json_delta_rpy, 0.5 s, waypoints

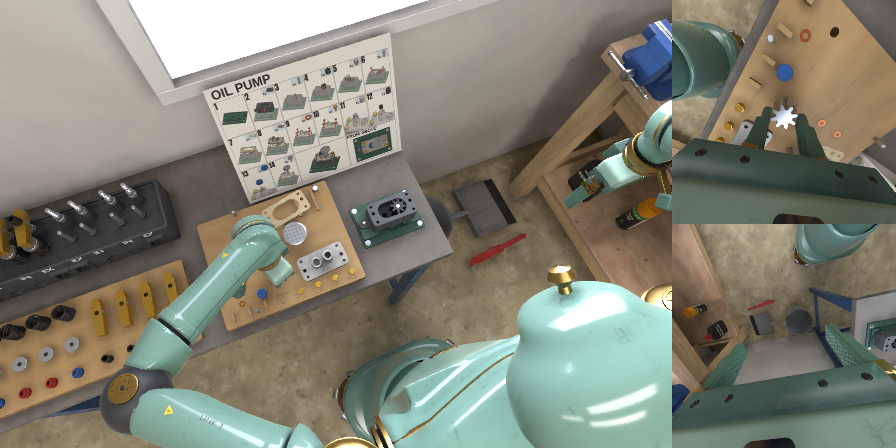R 310 -381 235, 0 0 -100, 0 100 0, 110. L 448 258 67, 0 0 -100, 93 37 0, 35. Base. Camera 189 211 953, 33 -13 -94, -38 -93 0

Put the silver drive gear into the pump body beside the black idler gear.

{"right": {"position": {"x": -0.1, "y": -0.2, "z": 0.1}}, "left": {"position": {"x": 4.3, "y": -35.6, "z": 73.8}, "rotation": {"roll": 0.0, "pitch": -0.1, "yaw": 0.0}, "grip": 0.25}, "base": {"forward": 0.1, "left": 0.1, "turn_left": 0.0}}
